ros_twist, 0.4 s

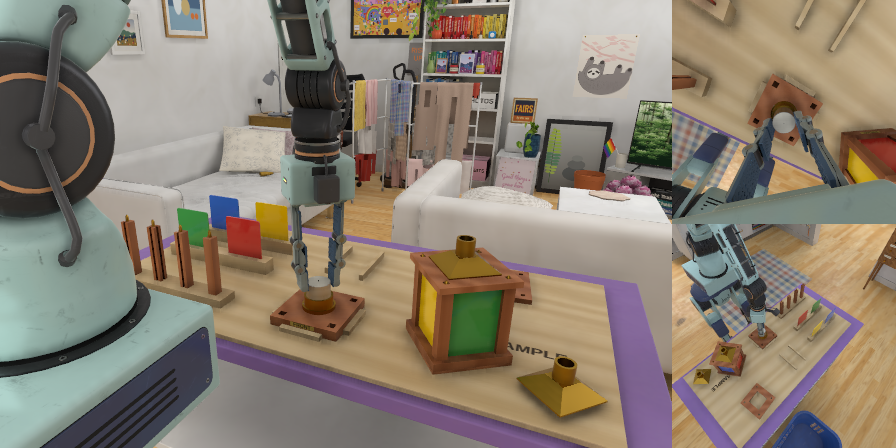R 422 -33 83, 0 0 -100, 71 -71 0, 37. Base. Camera -166 -337 406, 85 40 -34, 42 -91 0

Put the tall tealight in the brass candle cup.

twist: {linear: {x: 0.001, y: -0.001, z: -0.029}, angular: {x: 0.00, y: 0.00, z: 0.00}}
gripper: {position: 0.035}
cmd_vel: {linear: {x: 0.000, y: 0.000}, angular: {z: 0.000}}
